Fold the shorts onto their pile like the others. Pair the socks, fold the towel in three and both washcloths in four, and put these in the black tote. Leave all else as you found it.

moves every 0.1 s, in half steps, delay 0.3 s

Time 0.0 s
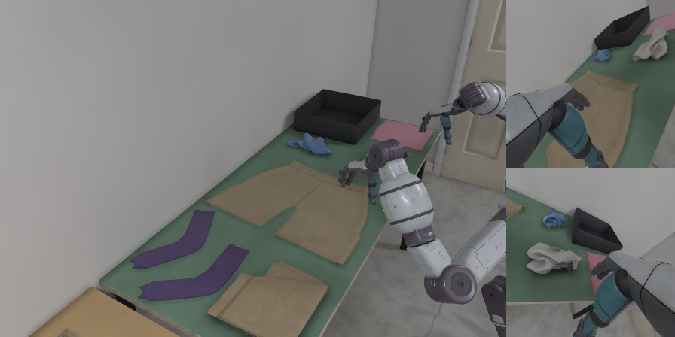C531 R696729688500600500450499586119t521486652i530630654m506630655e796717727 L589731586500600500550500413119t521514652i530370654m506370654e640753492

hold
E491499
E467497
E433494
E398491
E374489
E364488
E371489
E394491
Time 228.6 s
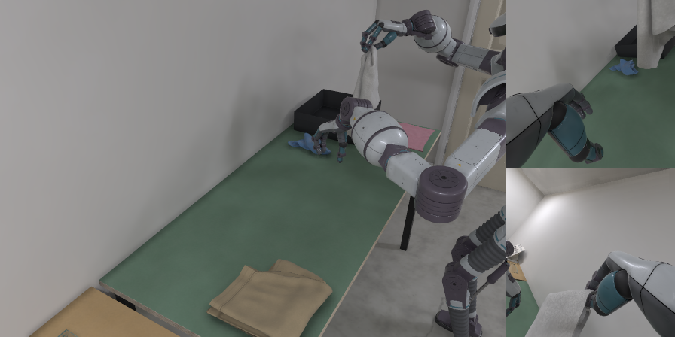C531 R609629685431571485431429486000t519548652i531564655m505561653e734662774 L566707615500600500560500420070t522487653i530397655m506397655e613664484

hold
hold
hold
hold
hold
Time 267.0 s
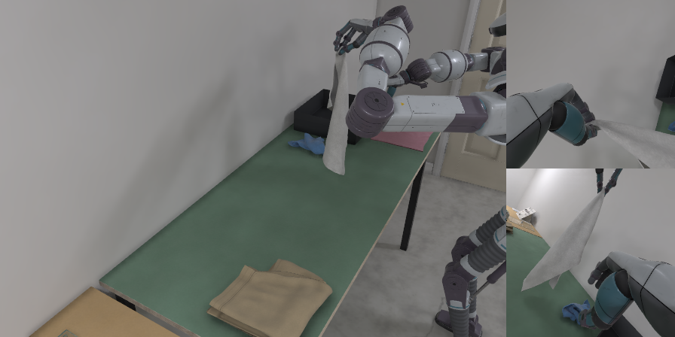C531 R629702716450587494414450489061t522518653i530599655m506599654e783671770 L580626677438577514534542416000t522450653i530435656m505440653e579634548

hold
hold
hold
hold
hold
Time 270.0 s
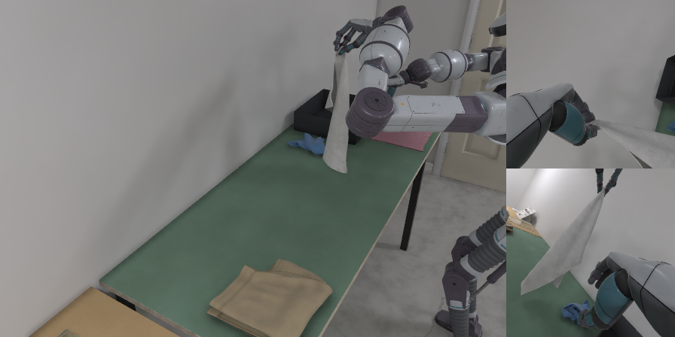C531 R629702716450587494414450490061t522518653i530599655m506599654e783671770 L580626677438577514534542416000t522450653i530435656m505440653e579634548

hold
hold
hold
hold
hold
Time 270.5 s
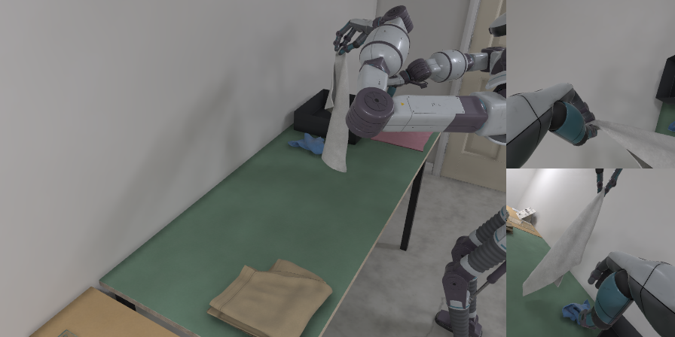C531 R629702716450587494414450490061t522518653i530599655m506599654e783671770 L580626677438577514534542416000t522450653i530435656m505440653e579634548

hold
hold
hold
hold
hold
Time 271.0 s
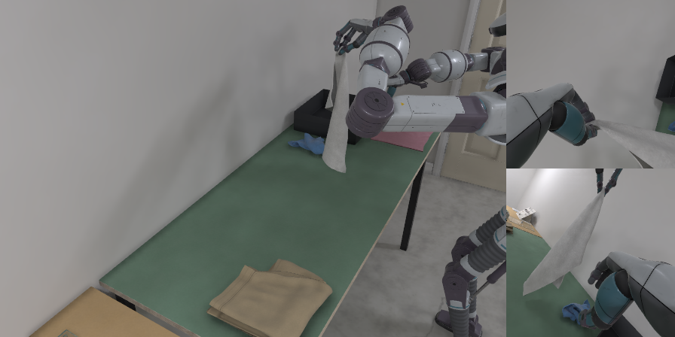C531 R629702716450587494414450490061t522518653i530599655m506599654e783671770 L580626677438577514534542416000t522450653i530435656m505440653e579634548

hold
hold
R496502501494500499500t500503500i500498500m500498500
R491504501488500496500t500505500i500495500m500495500e491494504
R486508504481500493500
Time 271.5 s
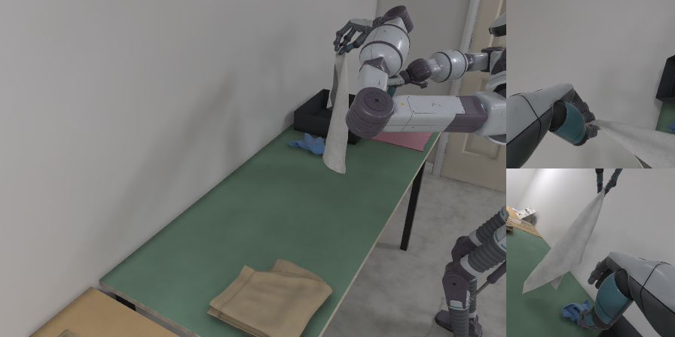C531 R629702716450587494414450490061t522518653i530599655m506599654e783671770 L580626677438577514534542416000t522450653i530435656m505440653e579634548

R483512504477500491500i500498500m500499500
R481514503472500490500t500511498i500494499m500498499
R478516503468498488500t500501500i500499500m500500501
R476516504466498489500t500506499i500495499m500497500
R475520502466500489500t500495501i500502501m500500501
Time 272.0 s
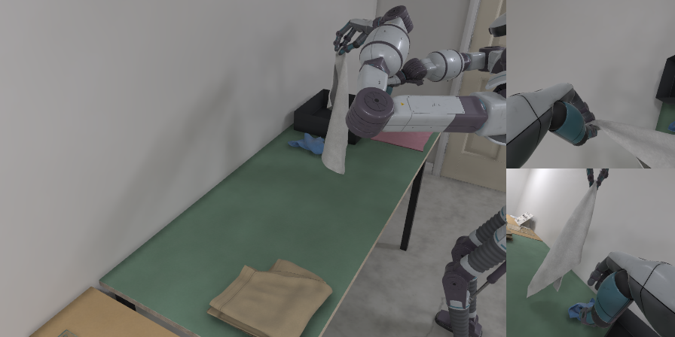C531 R627704716455587482411454496052t522522653i530594655m506595654e781670771 L580626677438577514534542416000t522450653i530435656m505440653e579635548

R475520502466500489500
R476520499466500489500
R477520498466500489500i500501500
R477522498466500489500
R478526495466502489500e475520498
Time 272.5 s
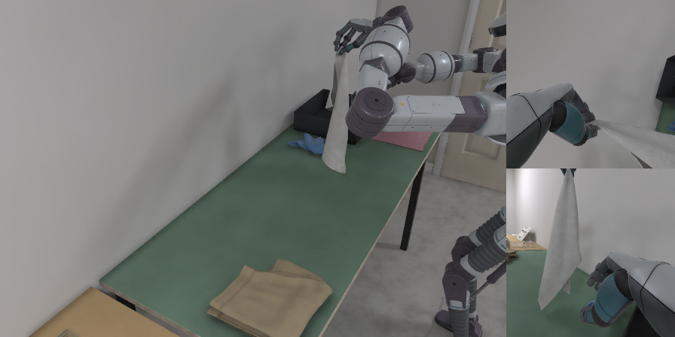C531 R621708716465583456407464507049t522524653i530593655m506593655e775672772 L580626677438577514534542416000t522450653i530435656m505440653e579635548

R478526495466506491500e479522497
R480526494467508493500
R481530493468510495500
R480528492468512495500
R481530489466512496500
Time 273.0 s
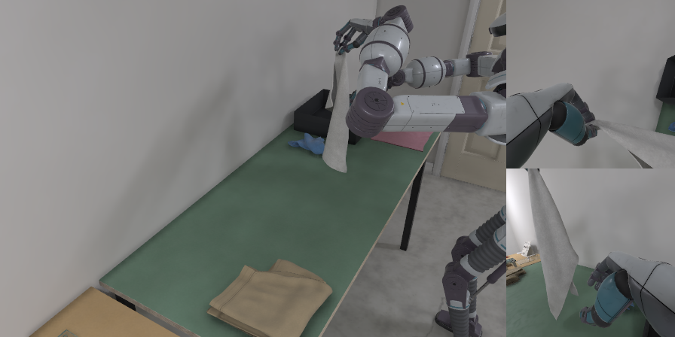C531 R615713714471569434404477518050t522523653i530593655m506593655e768677772 L580626677438577514534543416000t522450653i530435656m505440653e579634548

R481532489466512496500
R481532489468512495500
R481530489470510494500
R483528489472510494500
R488524489479508497500
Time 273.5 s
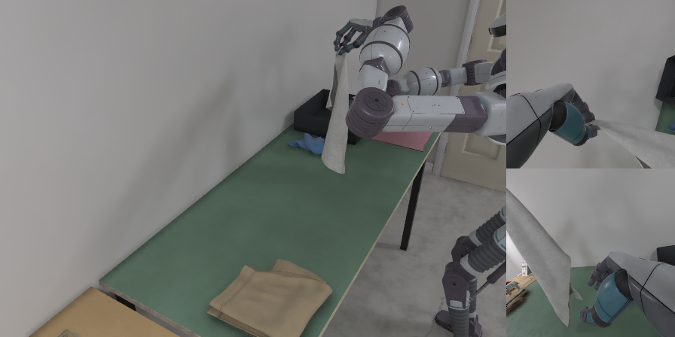C531 R610719711467550420406489532050t522523653i530593655m506593655e765686769 L580626677438577514534542416000t522450653i530435656m505440653e579635548

R491516494484506498500
hold
R499504498
R500500500
hold
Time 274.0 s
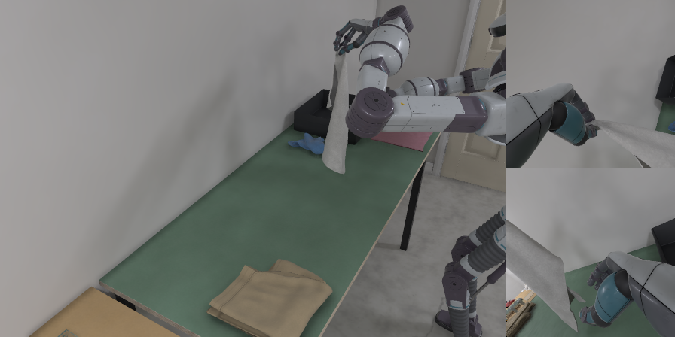C531 R607724708463535414408500539050t522523653i530593655m506593655e763695766 L580626677438577514534542416000t522450653i530435656m505440653e579635548

hold
hold
hold
hold
hold
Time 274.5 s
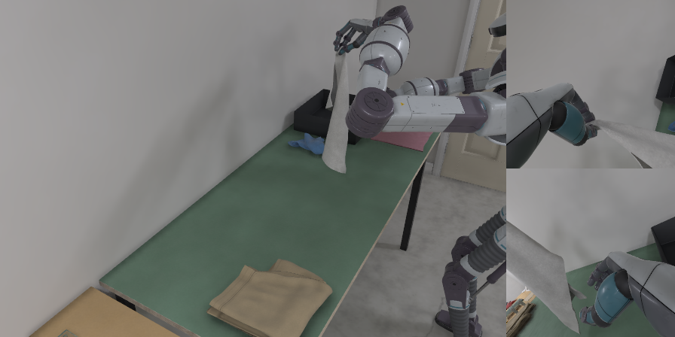C531 R607725708463535414408500539050t522523653i530593655m506593655e763696765 L580626677438577514534542416000t522450653i530435656m505440653e579635548

hold
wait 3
R494500499498502501500t500503500i500497500m500497500
R486502497t500504500m500498500
R476504496500504500500t501512498i500492499m500496499
R468504495500506500500t500502500i500498500m500498500e468482509
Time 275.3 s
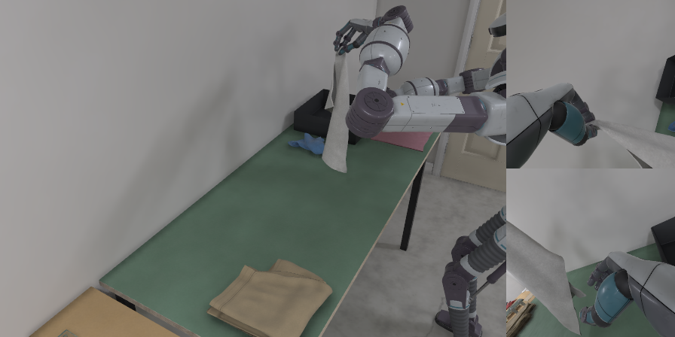C531 R607725708463535414408500539050t522523653i530593655m506593655e763696765 L580626677438577514534542416000t522450653i530435656m505440653e579635548

R464506493500506500500t500506499i500495499m500496499e462478511
R463506488500506500500t499496501i500502500m500499500e459476510
R467508486502508499500e457466514
R468506485502508499500e452446522
R476508482500506500500e455448520
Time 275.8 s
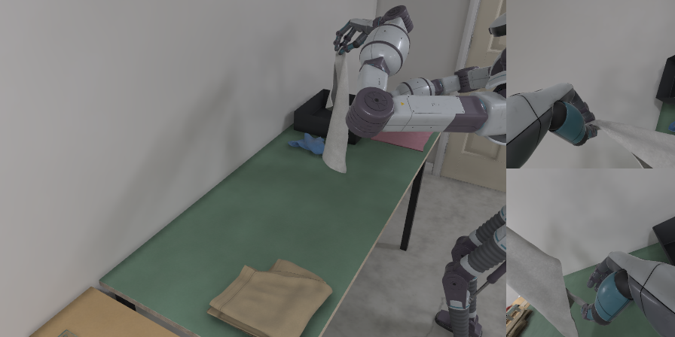C531 R600726707460534415410500543037t522531653i530587654m506589654e757694766 L580626677438577514534542416000t522450653i530435656m505440653e579634548

R482506480t500499500e472484504
R487506480e491532487
R485508477e496560476
R482510473e494564473
R479508471500502500500e489558472
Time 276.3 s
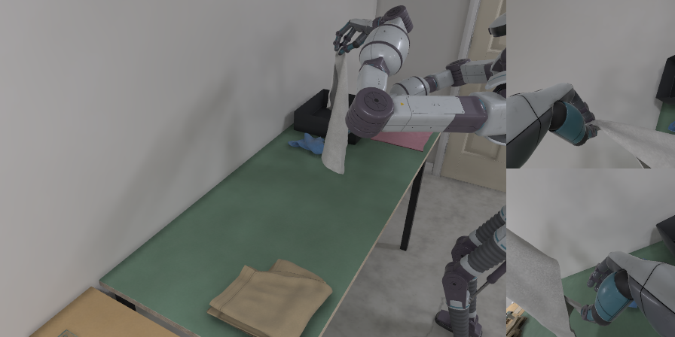C531 R593727702456534417412500547042t521527653i530589654m506589654e747686769 L580626677438577514534542416000t522450653i530435656m505440653e579634548

R479510471
R480510473
R484508475
R487508480
R490506485
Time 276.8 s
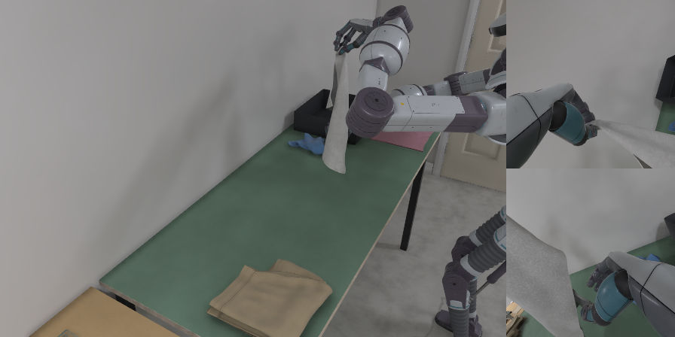C531 R589729695456534417412500547042t521527653i530589654m506589654e744699763 L580626677438577514534542416000t522450653i530435656m505440653e579634548

hold
hold
hold
hold
Rt500501500
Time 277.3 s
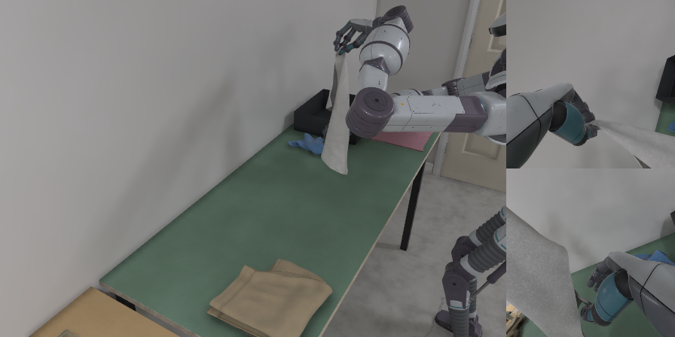C531 R586731691455534417412500547042t521527653i530589654m506589654e742706760 L580626677438577514534542416000t522450653i530435656m505440653e579634548

Rt500505500i500497500m500496500
Rt500506500i500496500
Rm500496500
Rt500505500i500496500m500496500
Rt500504500i500496500m500496500
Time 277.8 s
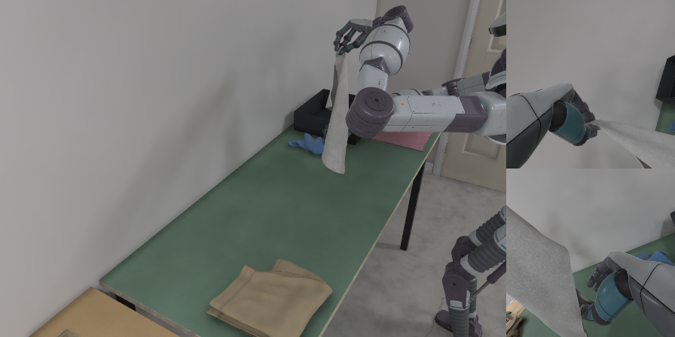C531 R586731691455534417412500547038t521529653i530588654m506587654e742706760 L580626677438577514534542416000t522450653i530435656m505440653e579634548

Rt500504500m500496500
Rt500504500i500496500m500496500
Rt500504500i500496500m500496500
Rt500504500m500496500
Rt500504500i500496500m500496500
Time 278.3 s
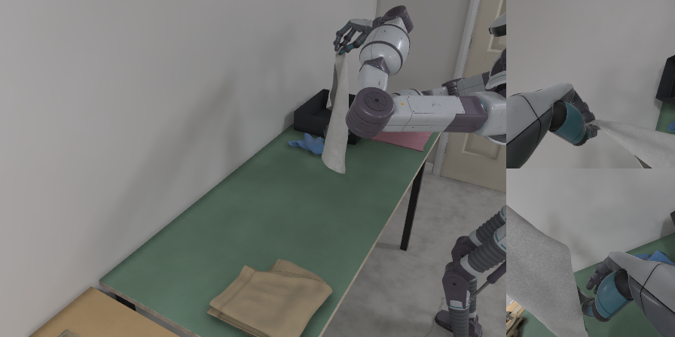C531 R586731691455534417412500547025t522536653i530582654m506581654e742706760 L580626677438577514534542416000t522450653i530435656m505440653e579634548

Rt500504500i500496500m500496500
Rt500505500i500496500m500495500
Rt500505500i500496500m500495500
Rt499505500i500496500m500495500
Rt499505500i500496500m500495500
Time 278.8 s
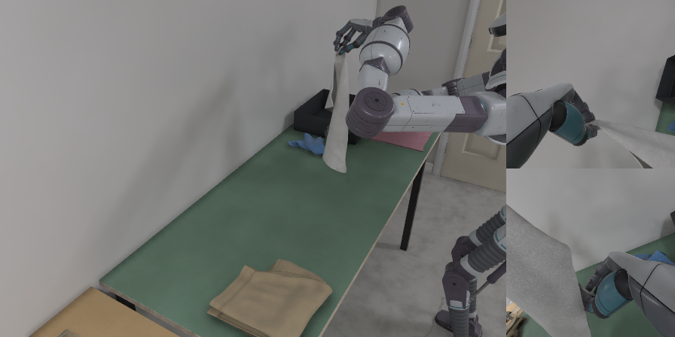C531 R586731691455534417412500547013t522542653i530576654m506575654e742706760 L580626677438577514534542416000t522450653i530435656m505440653e579634548

Rt500505500i500496500m500495500
Rt500505500i500496500m500495500
Rt500505500i500495500m500495500
Rt500507500i500494500m500494500
Rt500503499i500493500m500493499
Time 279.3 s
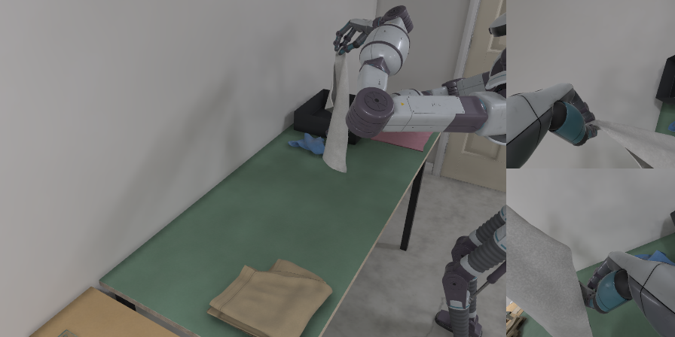C531 R586731691455534417412500547000t521548654i530571655m506568655e742706760 L580626677438577514534542416000t522450653i530435656m505440653e579634548

Ri500492499
Rt501517495i500489496m501493497
Rt503532489i499483492m501491495
Rt505544481i498476487m501487492
Rt504543480i498473487m501485491
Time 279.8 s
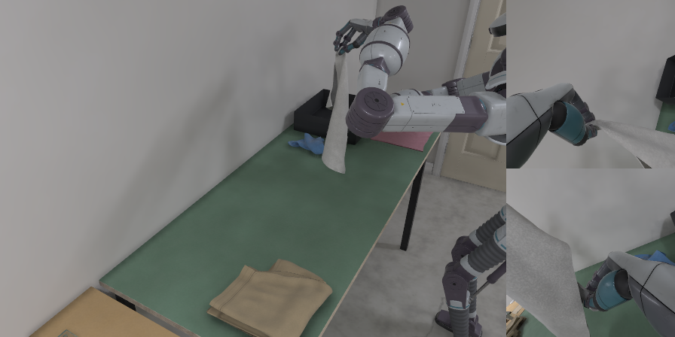C531 R586731691455534417412500547000t521546655i530567656m505563656e742706760 L580626677438577514534542416000t522450653i530435656m505440653e579634548

hold
Rm504490494
hold
hold
hold
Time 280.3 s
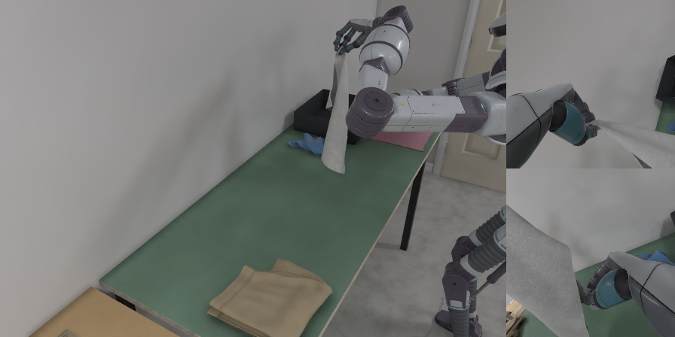C531 R586731691455534417412500547000t522552654i530570656m503560654e742706760 L580626677438577514534542416000t522450653i530435656m505440653e579634548

Rm500488493
R501498502502500499500 L499500498
R507494507506500498500 L492502491499498498500
R513488516511500498500 L485506481
R520482523514498496500 L479510471499496496500
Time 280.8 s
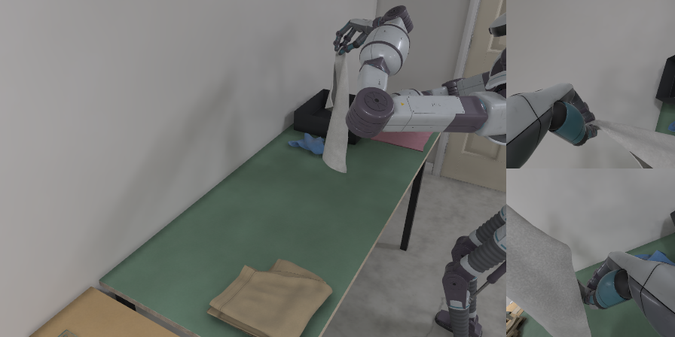C531 R586731691455534417412500547000t523552654i530569656m507562655e742706759 L580626677438577514534542416000t522450653i530435656m505440653e579634548

R525476527520498494500 L473514463500496493500
R528466532524498494500 L467518457500494493500e511510447
R527464535526498492500 L463522455500494493500
R526456536526498492500 L464520452500494493500
R525456534526500492500 L464522452499494491500
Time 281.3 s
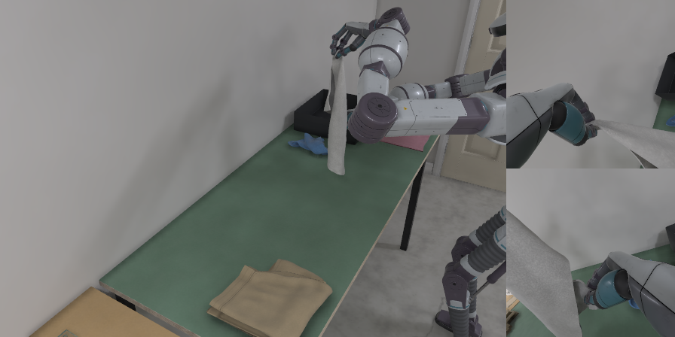C531 R590727696457545422412497547000t523552654i530569656m507562655e745702762 L575628671440579512537541417000t522450653i530435656m505440653e580636543

R525452534527500494500 L465524451499494491500
R524446532527500494500 L467524453501494490500
R521442529526500492500 L468526452501492490500
R519440526526500492500e502444521 L468528452501492490500e520508446
R516438521529500493500 L467528453500492493500
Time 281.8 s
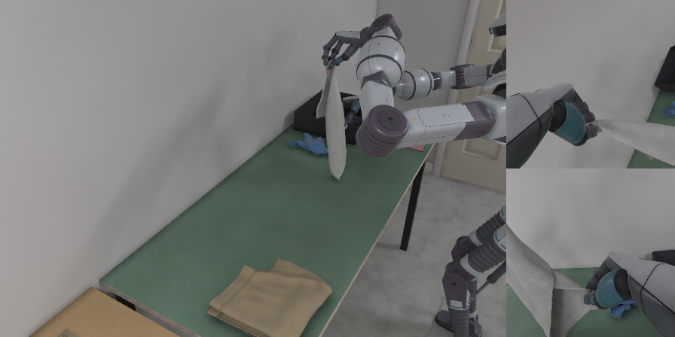C531 R597717706460564435411491545000t523552654i530570656m507562655e750691768 L566634659445583509544538419000t522450653i530435656m505440653e583640529

R515436519529500493500 L468530454500494493500
R512434514526500492500 L469532456501494490500
R510432512526500492500 L470534458502492489500
R508430509527502494500 L471538459502492489500
R506428506527502494500 L472542461502492489500
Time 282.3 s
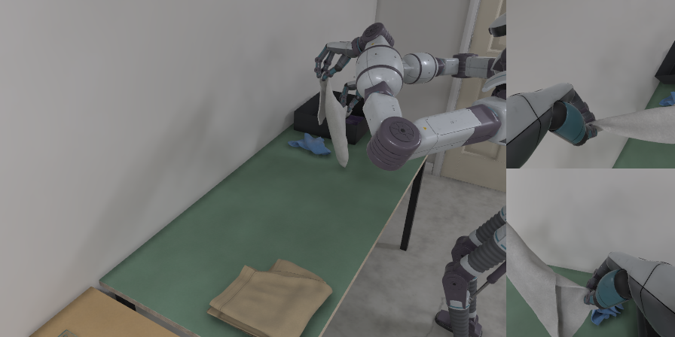C531 R601703713463580452411485543000t523552654i530570656m507563655e751678772 L559642647451587507552535422000t522450653i530435656m505440653e589643516

R504428502527502494500e467452508 L472544461501490490500
R501428497527502494500e458448506 L474546464502490489500
R499428496529504493500 L477550469502490489500
R498428494527504494500 L480552473504490488500
R498430494524504494500 L483550478504490488500
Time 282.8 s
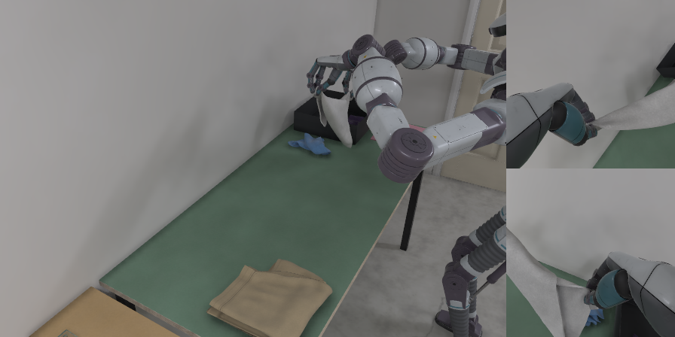C531 R603686715467590473411479541000t523552654i530570656m507563655e746668774 L552652636459591505560531427000t522450653i530435655m505440653e594647506

R500440493521502496500 L487544484503492491500e512504482
R498452494517502496500 L492536488503492493500
R501468497512502497500 L496524493501494494500
R500484500 L499514498
R500496500
